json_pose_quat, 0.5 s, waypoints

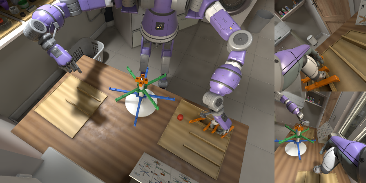R 479 -384 316, -11 24 -97, 68 73 10, 29, tips 15 16 125, 15 77 125, 6 43 74, -10 40 66. L 605 370 58, 1 2 -100, -52 -85 -2, 25, tips 15 -27 124, 24 -66 125, 6 -66 125, -10 -40 66. Base. Camera 930 -16 918, -51 -8 -86, -14 99 -1
{"right": {"position": [0.479, -0.384, 0.316], "rotation": [0.094, -0.357, -0.925, -0.092], "gripper": 0.029, "thumb": [0.015, 0.016, 0.125], "index": [0.015, 0.077, 0.125], "middle": [0.006, 0.043, 0.074], "ring": [-0.010, 0.040, 0.066]}, "left": {"position": [0.605, 0.370, 0.058], "rotation": [0.011, -0.962, 0.272, -0.003], "gripper": 0.025, "thumb": [0.015, -0.027, 0.124], "index": [0.024, -0.066, 0.125], "middle": [0.006, -0.066, 0.125], "ring": [-0.010, -0.040, 0.066]}, "base": [0.000, 0.000, 0.000]}

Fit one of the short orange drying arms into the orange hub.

{"right": {"rotation": [0.094, -0.359, -0.924, -0.091], "middle": [0.006, 0.044, 0.074], "ring": [-0.010, 0.040, 0.067]}, "left": {"position": [0.605, 0.370, 0.047], "rotation": [0.012, -0.962, 0.272, -0.006], "gripper": 0.020, "thumb": [0.015, -0.030, 0.124], "index": [0.024, -0.063, 0.125], "middle": [0.006, -0.063, 0.125], "ring": [-0.010, -0.041, 0.066]}}
